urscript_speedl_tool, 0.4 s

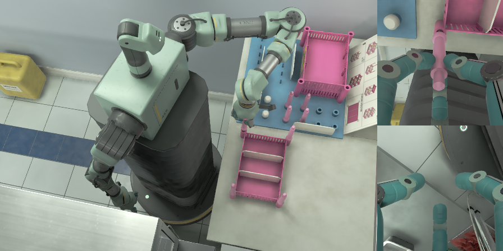R -452 1949 420, 1 100 8, 100 0 -1, 40, tips 0 -28 147, 24 14 147, -24 14 147. L 98 1390 616, 0 100 0, 39 0 -92, 11, tips 0 13 146, 13 -7 146, -11 -7 146. Base. Camera 2428, -8 92 39, 100 8 0

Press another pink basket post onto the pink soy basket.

speedl(in_tool([0.000, 0.000, 0.000, 0.00, 0.00, 0.00]), a=5) # right
rq_move(183) # right
set_thumb([0.000, 0.000, 0.000]) # right
set_index([0.000, 0.000, 0.000]) # right
set_middle([0.000, 0.000, 0.000]) # right
speedl(in_tool([0.000, 0.001, 0.025, 0.00, 0.01, 0.01]), a=5) # left
rq_move(236) # left
set_thumb([0.000, 0.000, 0.000]) # left
set_index([0.000, 0.000, 0.000]) # left
set_middle([0.000, 0.000, 0.000]) # left
set_base([0.000, 0.000, 0.000])
